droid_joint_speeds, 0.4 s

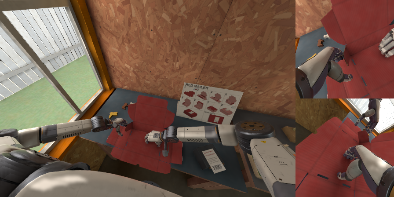R joints 68 16 -122 90 62 -18 2, 385 61 17, 0 0 -100, 4 100 0, 60, tips 15 9 124, 21 85 125, 4 84 125, -12 87 121, -28 89 109. L joints 4 70 -45 112 39 -28 56, 401 286 68, -10 -35 -93, -99 2 10, 65, tips 15 -7 125, 21 -88 125, 4 -87 125, -12 -87 122, -28 -89 109. Torso joints 836. Camera 125 23 749, 67 20 -72, 28 -96 0

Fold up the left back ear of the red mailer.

[0.00, 0.00, 0.00, 0.00, 0.00, 0.00, 0.00, 0.37, 0.000, -0.003, 0.002, -0.003, 0.002, 0.000, 0.000, 0.000, 0.000, 0.000, 0.000, 0.000, 0.000, 0.000, 0.000, 0.17, -0.49, 0.00, 0.13, -0.49, -0.77, 0.15, 0.33, 0.000, 0.000, 0.000, 0.000, 0.000, 0.000, 0.000, 0.000, 0.000, 0.000, 0.000, 0.000, 0.000, 0.000, 0.000, 0.000]
